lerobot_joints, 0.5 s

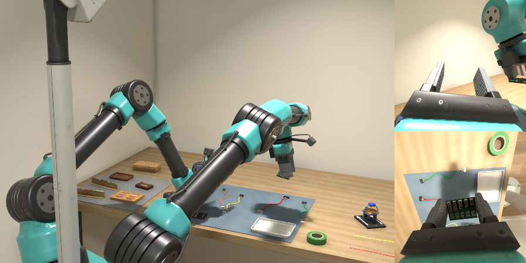R joints -11 63 43 145 -81 83, 795 -91 167, 5 -26 -96, -90 -42 7, 59. L joints 1 56 106 162 103 -40, 718 97 217, 82 -10 56, 11 -94 -33, 62. Camera -665 -972 739, 72 64 -25, 67 -74 1
{"right_j1.pos": -10.9, "right_j2.pos": 62.7, "right_j3.pos": 43.1, "right_j4.pos": 144.5, "right_j5.pos": -80.5, "right_j6.pos": 83.0, "right_grip.pos": 62, "left_j1.pos": 1.2, "left_j2.pos": 56.2, "left_j3.pos": 106.0, "left_j4.pos": 161.8, "left_j5.pos": 102.6, "left_j6.pos": -40.4, "left_grip.pos": 66}

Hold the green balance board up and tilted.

{"right_j1.pos": -8.1, "right_j2.pos": 54.7, "right_j3.pos": 42.0, "right_j4.pos": 153.7, "right_j5.pos": -89.7, "right_j6.pos": 72.4, "right_grip.pos": 52, "left_j1.pos": -7.3, "left_j2.pos": 65.4, "left_j3.pos": 88.4, "left_j4.pos": 157.5, "left_j5.pos": 107.4, "left_j6.pos": -53.7, "left_grip.pos": 66}
